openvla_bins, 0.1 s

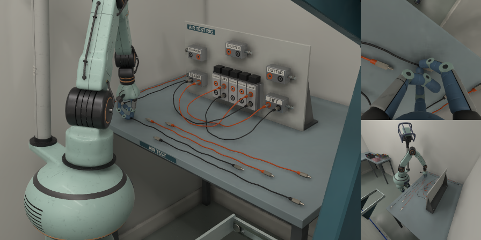R -205 -14 1833, 2 89 45, -70 -31 64, 15, tips 0 29 102, 8 -1 142, -10 3 144. Base. Camera 778, -4 -90 -43

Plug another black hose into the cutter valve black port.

128 128 128 128 128 128 1 128 128 127 128 128 128 128 128 128 128 128 128
